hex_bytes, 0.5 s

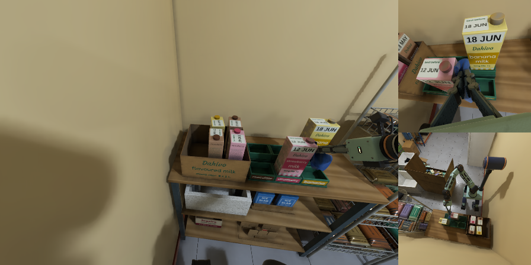R 456 363 399, -12 69 71, 99 0 17, 3. Base. Head 4 35. Camera 552, 0 58 81, 100 0 0

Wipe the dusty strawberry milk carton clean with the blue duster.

B2876757B5DD7E7A03FFF800800800800800
